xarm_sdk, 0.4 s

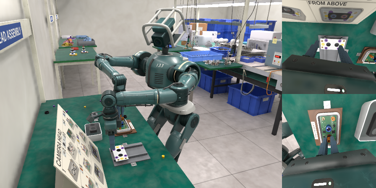R 400 46 887, 0 -1 -100, 99 -15 0, 10. L 579 276 895, -2 2 -100, -48 -88 -1, 63. Base. Camera 951 1004 1434, -55 -75 -36, -81 59 0
right.set_servo_cartesian([399.8, 45.7, 886.6, -179.9, 0.5, 81.4])
right.set_gripper_position(80)
left.set_servo_cartesian([578.9, 276.2, 895.4, -179.4, 1.3, -28.6])
left.set_gripper_position(489)
base.move(0.0, 0.0, 0.0)

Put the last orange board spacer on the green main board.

right.set_servo_cartesian([400.7, 102.3, 873.6, -180.1, 0.2, 81.5])
right.set_gripper_position(64)
left.set_servo_cartesian([578.8, 276.1, 895.3, -179.5, 1.3, -28.6])
base.move(-0.1, 0.0, 0.0)
